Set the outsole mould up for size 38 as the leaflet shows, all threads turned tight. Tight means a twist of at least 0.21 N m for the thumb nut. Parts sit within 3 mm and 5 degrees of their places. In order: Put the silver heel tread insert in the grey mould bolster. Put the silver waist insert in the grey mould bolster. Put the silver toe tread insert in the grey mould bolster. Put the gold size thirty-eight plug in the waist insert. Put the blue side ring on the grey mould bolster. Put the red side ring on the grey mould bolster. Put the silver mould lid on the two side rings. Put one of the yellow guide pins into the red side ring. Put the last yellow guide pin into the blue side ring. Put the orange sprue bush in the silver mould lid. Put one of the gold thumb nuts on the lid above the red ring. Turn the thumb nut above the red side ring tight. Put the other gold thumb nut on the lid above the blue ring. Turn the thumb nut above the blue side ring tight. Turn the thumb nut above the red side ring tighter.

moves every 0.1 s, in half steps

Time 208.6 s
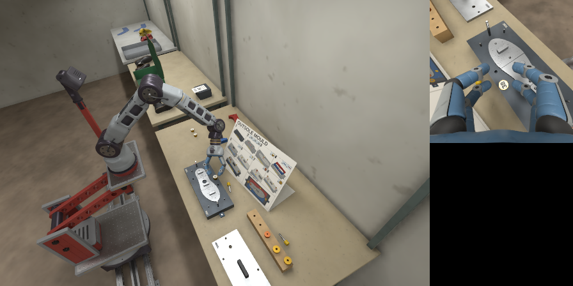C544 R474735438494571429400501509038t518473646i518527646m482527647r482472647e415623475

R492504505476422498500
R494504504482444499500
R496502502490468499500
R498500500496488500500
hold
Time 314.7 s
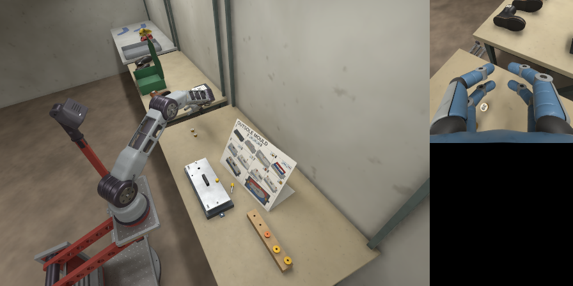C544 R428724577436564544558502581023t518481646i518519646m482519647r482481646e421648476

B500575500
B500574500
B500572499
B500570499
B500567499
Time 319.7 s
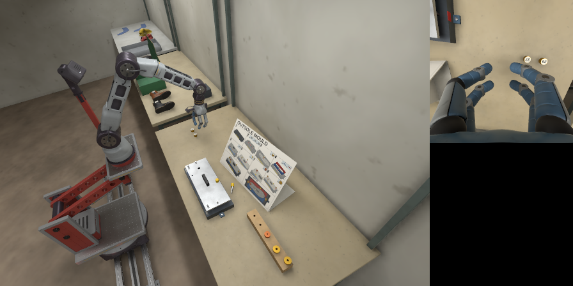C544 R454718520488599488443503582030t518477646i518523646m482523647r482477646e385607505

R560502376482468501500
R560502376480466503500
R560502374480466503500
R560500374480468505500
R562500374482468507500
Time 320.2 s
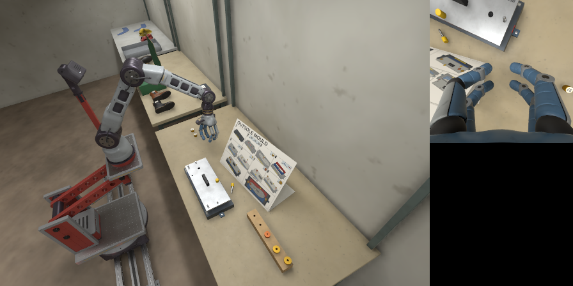C544 R469719487491595470422512561030t518477646i518523646m482523647r482477646e394611496

R562502374481468509500
R560502374479468511500
R560510374479468515500
R562528374481468515500
R562550374481470517500
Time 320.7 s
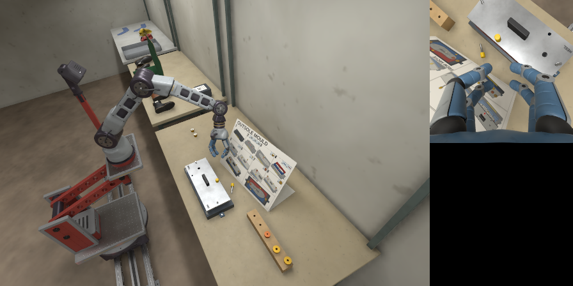C544 R485721453492588454406509534030t518477646i518523646m482523647r482477646e406622485

R558568380481472517500
R553580389483474517500
R541582417487480513500
R527578448491486509500
R514554477
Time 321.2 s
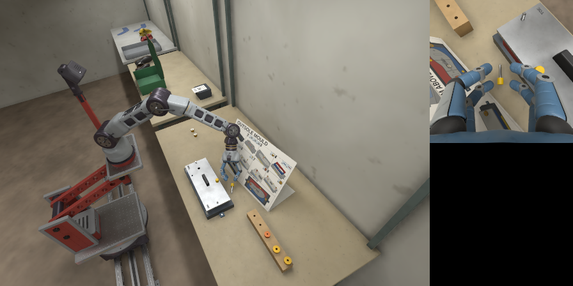C544 R496739429490581442401499514030t518477646i518523646m482523647r482477646e420643476

R505532492
R500512498
hold
hold
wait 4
R502500500
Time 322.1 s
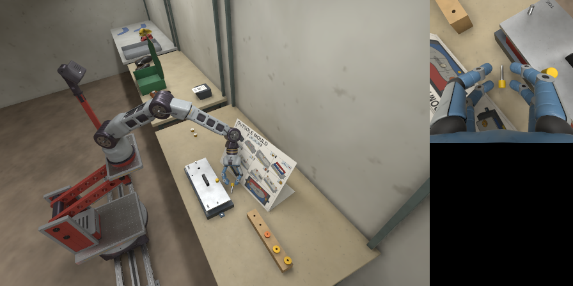C544 R497743428491580441401499514030t518477646i518523646m482523647r482477646e421646475

hold
hold
hold
R500504498
R500510498498498500500
R500520500
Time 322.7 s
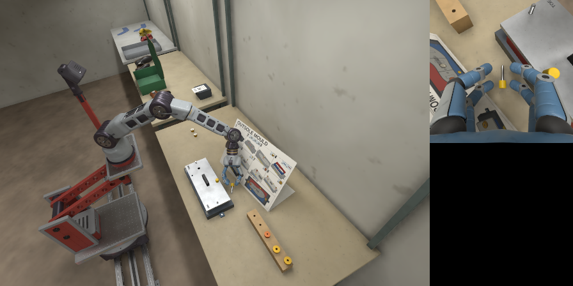C544 R497744427491580441401499513030t518477646i518523646m482523647r482477646e422646475

R500530502
R500536500
R500536500
R500524500
R500514500
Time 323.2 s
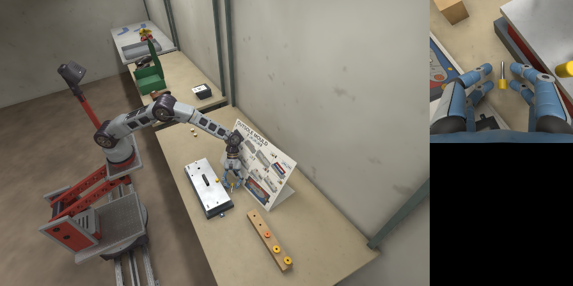C544 R497752427491580440401499513030t518477646i518523646m482523647r482477646e424651475

R500508500
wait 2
R500500500
R500490500
R500470500r500499501
R498454500502502500500
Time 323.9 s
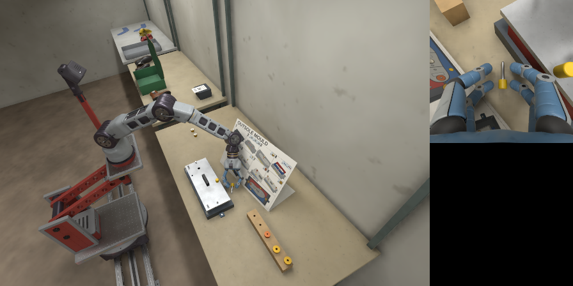C544 R497750427491580440401499513030t518477646i518523646m482523647r482477647e423649475

R500458500
R500474500
R500490500
hold
hold
hold
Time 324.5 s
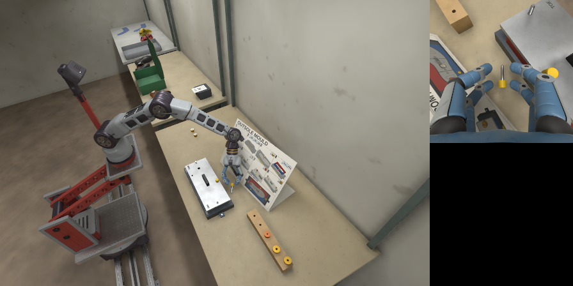C544 R497743427491580441401499514030t518477646i518523646m482523647r482476647e421646475

hold
R498502500502502498500r500501499
R498508498
R498518498502502498500
R498528500502502498500
R498530500
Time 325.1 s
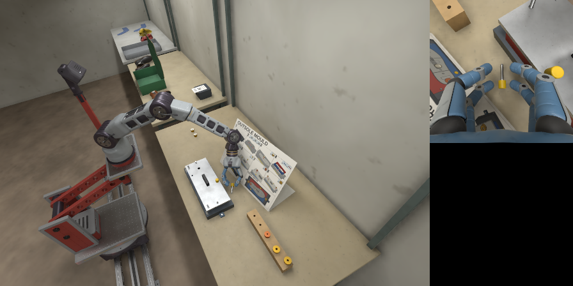C544 R496747427491581443401500515030t518477646i518523646m482523647r482477646e422647474

R500530500
R500524500
R500512500
R500504500
hold
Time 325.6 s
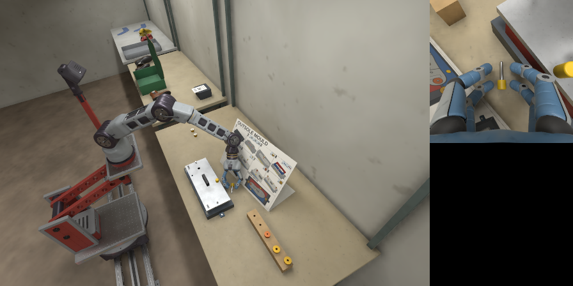C544 R496752427491582443401500515030t518477646i518523646m482523647r482477646e423650474

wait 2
Rm500490500r500510500
hold
Rr500508500
hold
Rm500495499r500504500
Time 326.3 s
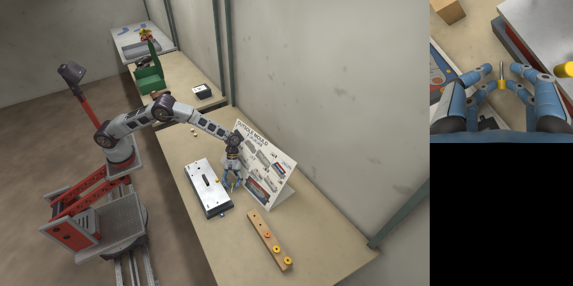C544 R496752427491582443401500515030t518477646i518523646m482516647r482485647e423650474

Rm500492498r500507499
Rm500490497r500509498
Rm500489496r500510497
Rm500488495r500512496
Rm500487495r500513495
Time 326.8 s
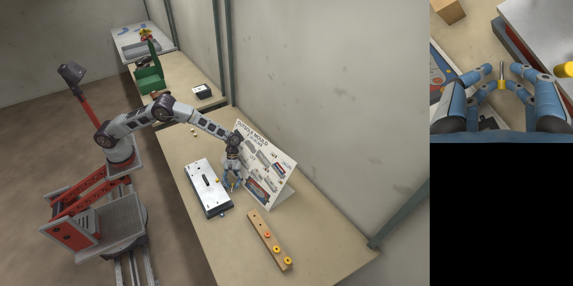C544 R496752427491582443401500515030t518477646i518523646m482514647r482485648e423650474

hold
hold
R500488500
R500476500
R500468500
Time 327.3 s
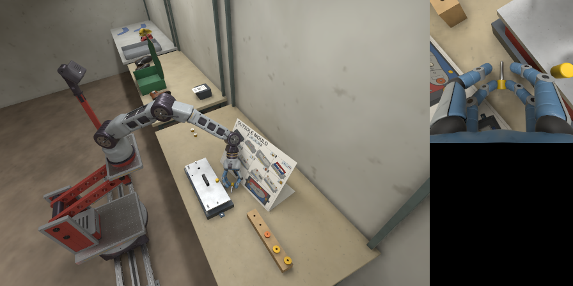C544 R496749427491582443401500515030t518477646i518523646m482514647r482486648e422648474

R500472500
R500482500
hold
hold
hold
R500488500500502500500
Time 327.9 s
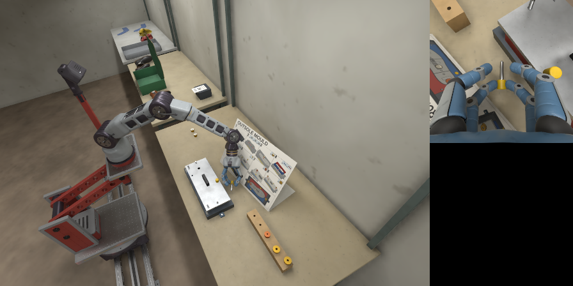C544 R496745427491582443401500515030t518477646i518523646m482514647r482486648e421646474

R498474500502506498500
R494446500505520490500
R490422501509534485500
R484406501511548479500
R480410501514560477500
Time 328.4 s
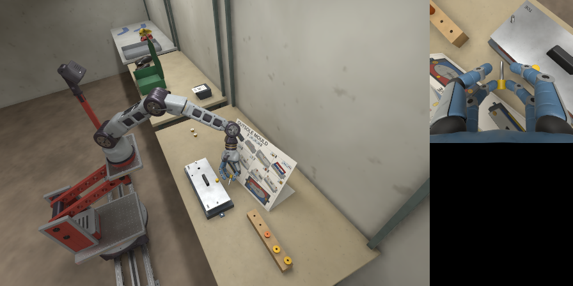C544 R494730428488586450408508537030t518477646i518523646m482514647r482486648e417638473

R480426501514566477500
R480448503513568479500
R480472503511568481500
R478488501511568483500
R478500501509570485500
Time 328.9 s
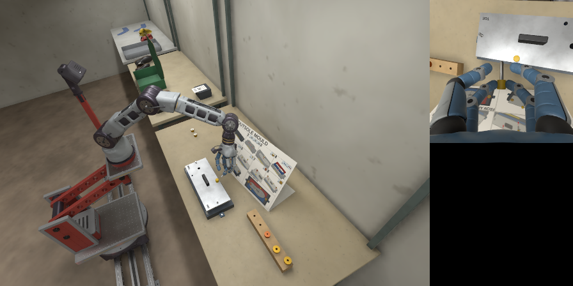C544 R489719429480593470448516584030t518477646i518523646m482514647r482486648e412633468

R478500501509572485500
R480502503509572487500
R478500501509572489500
R478500501509572493500
R478498503507574492500
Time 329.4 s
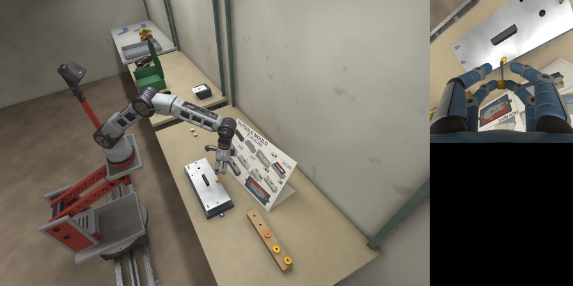C544 R483719430478597491511512599030t518477646i518523646m482514647r482486648e410632462

R478500503506574494500
R478500503506574496500
R478502501508574499500
R478500503508574501500
R478500501508576503500
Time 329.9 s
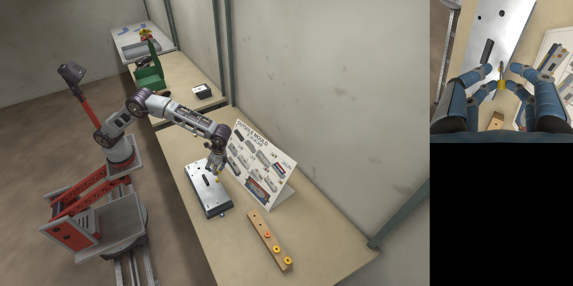C544 R477719431481598511571506570030t518477646i518523646m482514647r482486648e405629457

R478500503508576505500
R476500500508576507500
R476500502507574509500
R476500502509576509500
R478500505509576511500
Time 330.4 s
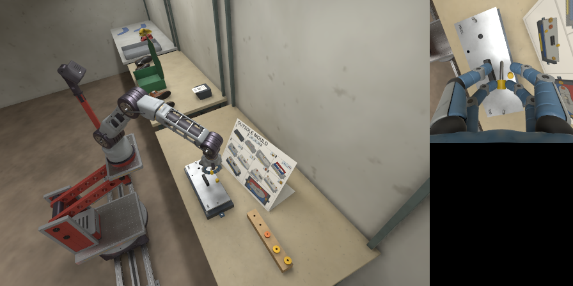C544 R472719432487596527598508517030t518477646i518523646m482514647r482486648e400624453

R478500503511574513500
R478502503511574515500
R476502500511576515500
R476500504513574517500
R476498504515574517500
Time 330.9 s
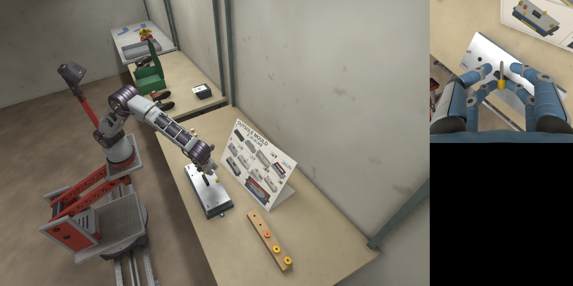C544 R466719434500591542582524448030t518477646i518523646m482514647r482486648e393620450

R478502505515574519500
R476500502515574519500
R476502504517572521500
R476500502519572521500
R476502504521572523500
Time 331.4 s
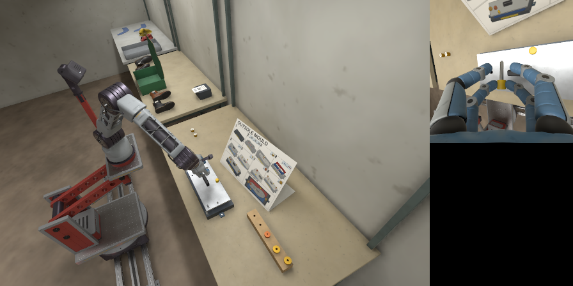C544 R460719435515585550528545415030t518477646i518523646m482514647r482486648e385614448

R476500504521572523500
R476500504523572524500
R476500504523570524500
R476500504525570524500
R478500507527570524500
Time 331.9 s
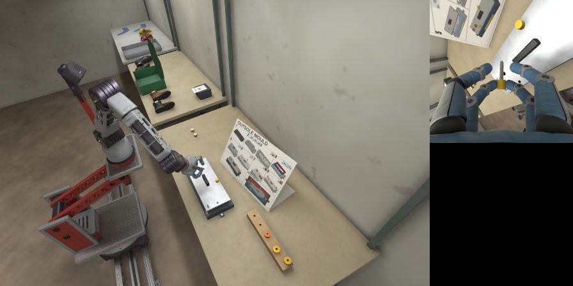C544 R455719436531579553464561429030t518477646i518523646m482514647r482486648e378609448

R476500504527570524500
R476500504528570526500
R476500506531568524500
R476502506533568524500
R476502506533568524500
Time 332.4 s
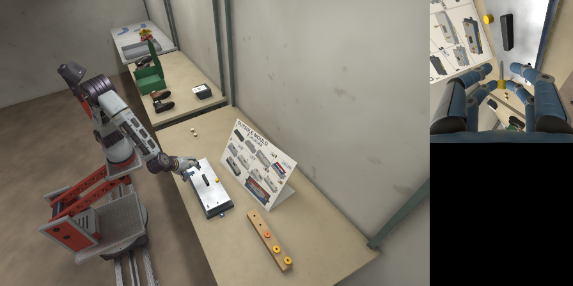C544 R449719437546574549421560484030t518477646i518523646m482514647r482486648e370605450

R478500505533568522500
R478500505533562520500
R486500503521540513500
hold
hold
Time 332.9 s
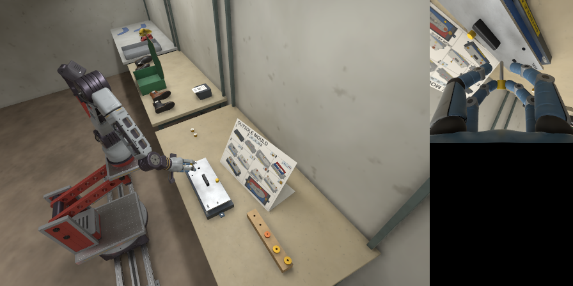C544 R445719438555571543417546531030t518477646i518523646m482514647r482486648e366602452

R500500500500500500500
hold
R498500502502504502500
R492500503515526509500
R482500505529552516500
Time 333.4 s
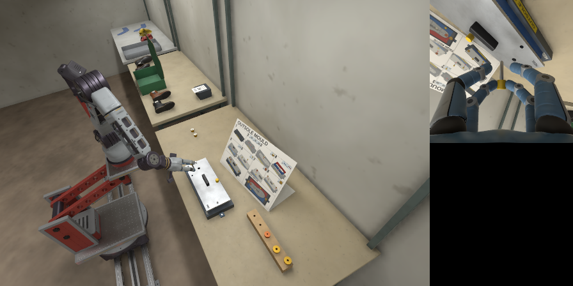C544 R444719438558570542420539544030t518477646i518523646m482514647r482486648e365601452

R476500506537566518500
R476506506539566519500
R480524507537560516500
R482544507533554514500
R486548505523538510500
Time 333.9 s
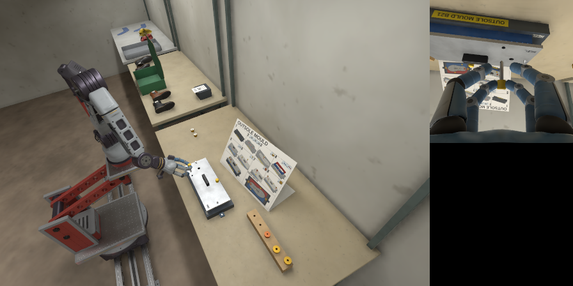C544 R439725439567568530453507588030t518477646i518523646m482514647r482486648e362600454

R492540501514520505500
R498524500506508502500
hold
hold
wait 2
R500500500500500498500
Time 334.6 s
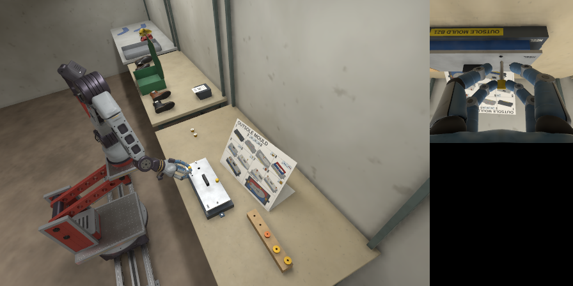C544 R438729439568568529458503591030t518477646i518523646m482514647r482486648e365602451

R502502500500500496500
R502508500502502494500
R502514500503502492500
R500518500
R500524500
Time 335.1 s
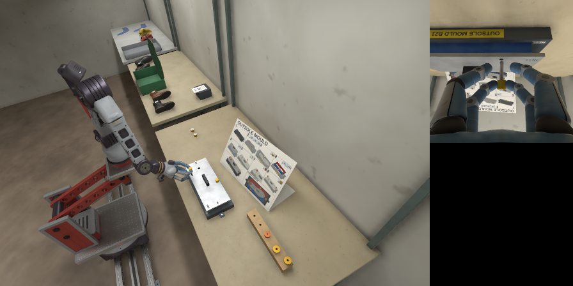C544 R439732439571564529459504591030t518477646i518523646m482514647r482486648e367604448

R500526500
R500526500
R500526500
R500526500
R500526500
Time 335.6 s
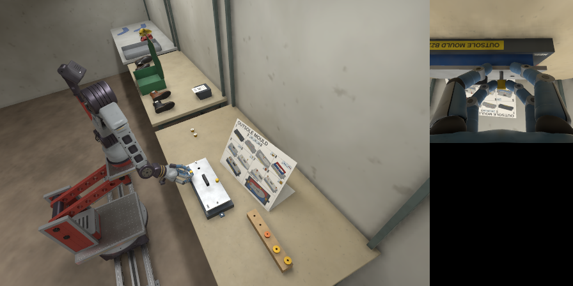C544 R439739439571564529459504591030t518477646i518523646m482514647r482486648e372609443

R500524500
R500518502
R500510502
hold
R500502500m500499500r500502499
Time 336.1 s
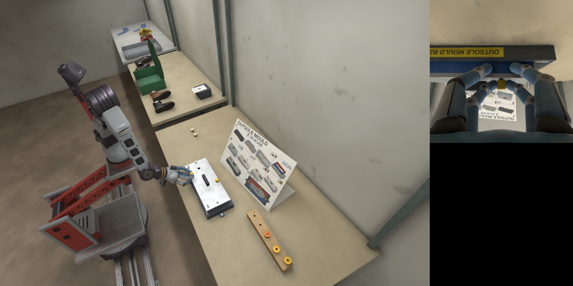C544 R439742439571564529459504591030t518477646i518523646m482514647r482485648e375611441

Rm500498499r500504498
Rr500506496
Rr500505497
Rm500499500r500501500
Rm500499500r500499501
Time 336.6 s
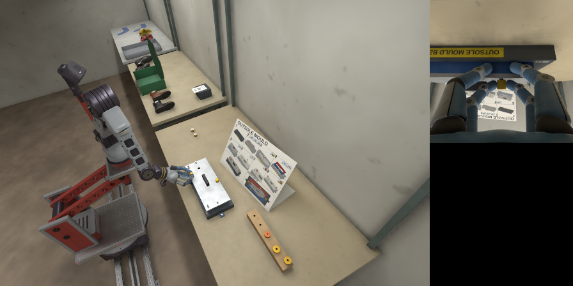C544 R439742439571564529459504591030t518477646i518523646m482515647r482484647e375611441

Rt500499500i500501500m500501500r500499501
Rt500498500i500502500r500499500
Rt500498500m500501500r500499500
Rt500496500i500504500m500503500r500497500
Rm500504500r500496500
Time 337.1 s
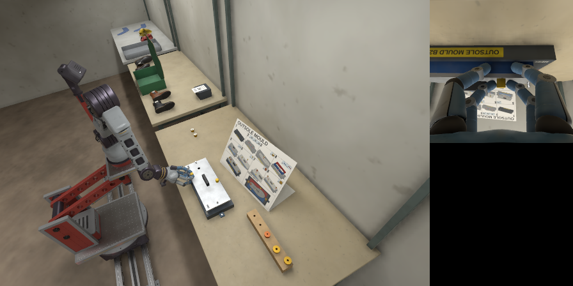C544 R439742439571564529459504591036t518474646i518526647m482517647r482482647e375611441

Rt500499500i500502500m500504500r500496500
Ri500499500m500506499r500495499
Rt500502500m500506499r500494499
hold
Rr500498500
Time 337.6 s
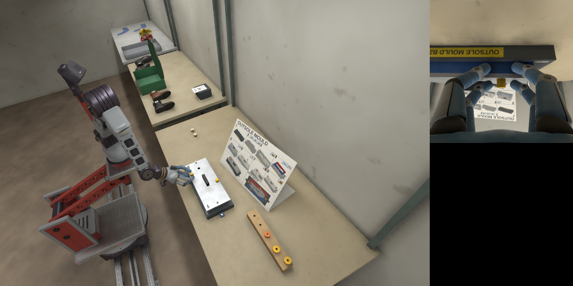C544 R439742439571564529459504591035t518475646i518526647m482525647r482475647e375611441

hold
hold
R500488500
R500474500
R500448500
R500430498
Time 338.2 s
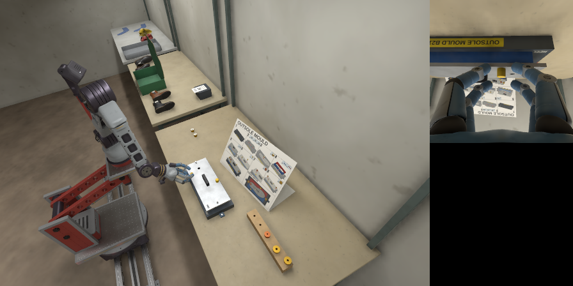C544 R439735439571564529459504591035t518475646i518525647m482525647r482475647e371608444

R500436500
R500458500
R500482500
hold
hold
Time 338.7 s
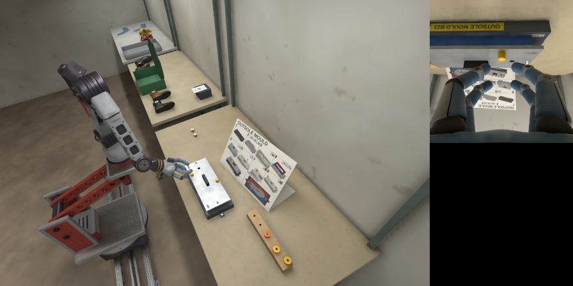C544 R439727439571564529459504591035t518475646i518525647m482525647r482475647e365602451

R500500500
B500499500
B500493500
B500482500
B500468500
B500456499
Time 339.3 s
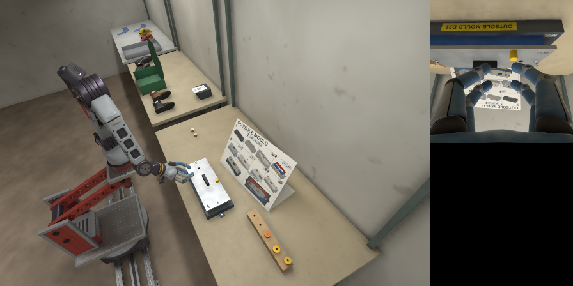C544 R442727431571564529459504591035t518475646i518525647m482525647r482475647e367602444

B500446499
B501440499
B501435500
B500434500
B500435500
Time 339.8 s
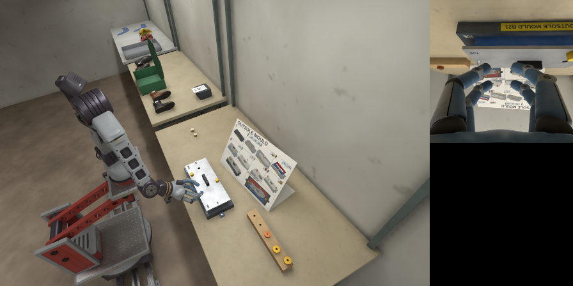C544 R456727401571564529459504591035t518475646i518525647m482525647r482475647e380602416

B501439499
B501446499
B500456499
B500468500
B500481500
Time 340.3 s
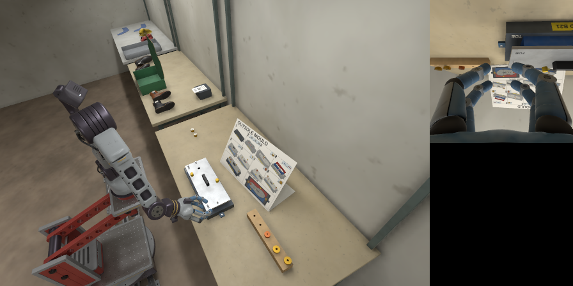C544 R466727379571564529459504591035t518475646i518525647m482525647r482475647e391602392

hold
hold
hold
hold
hold
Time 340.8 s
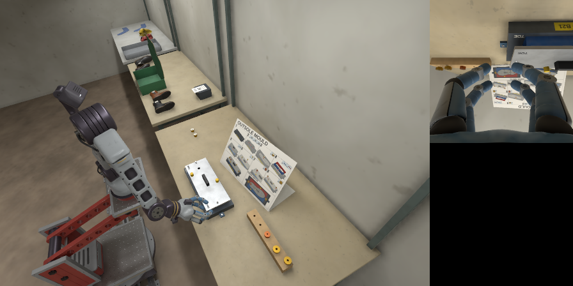C544 R466727379571564529459504591035t518475646i518525647m482525647r482475647e392602390

R506500498494496498500
R514500495484490495500
R535500488465476486500
R555500482447460479500
R572502477431450476500
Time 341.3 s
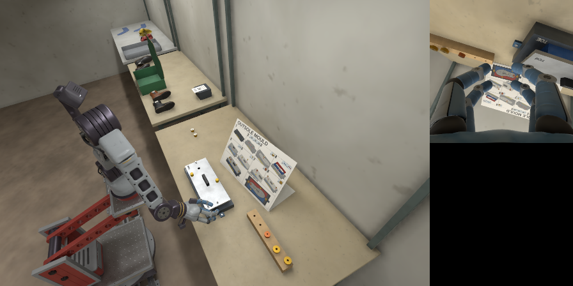C544 R475727376573564525444534575035t518475646i518525647m482525647r482475647e395603390

R578500475424446473500
R580500475419446475500
R580500473419444475500
R580500473417444477500
R578500471417446479500
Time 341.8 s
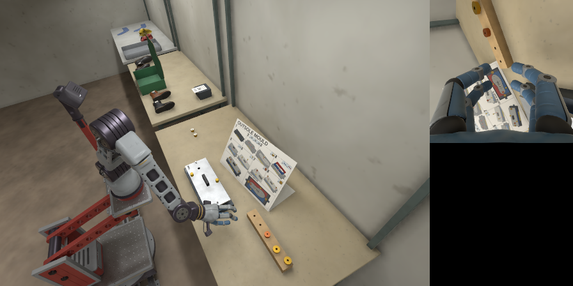C544 R496727369577562516437578500035t518475646i518525647m482525647r482475647e405608390

R580500473417446481500
R580502473417446481500
R580500475417446483500
R578500473417448485500
R580500473417450487500
